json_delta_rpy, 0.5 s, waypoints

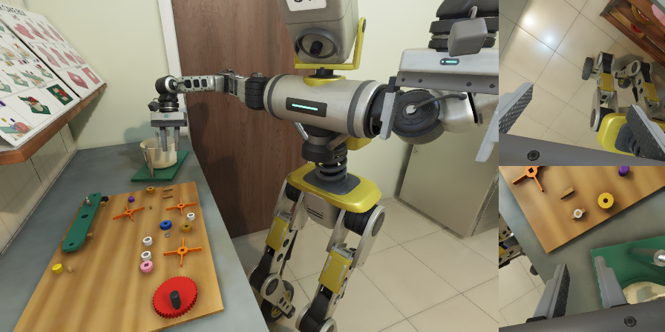R 285 -421 126, 23 24 -94, 74 -67 1, 31. L 195 281 309, 0 0 -100, 0 -100 0, 110. Base. Camera 613 359 441, -59 -67 -44, -74 67 -3

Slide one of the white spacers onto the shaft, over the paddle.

{"right": {"position": {"x": 118.7, "y": 158.3, "z": -35.2}, "rotation": {"roll": 3.9, "pitch": -3.2, "yaw": 1.2}}, "left": {"position": {"x": 0.0, "y": -0.1, "z": 0.2}}}
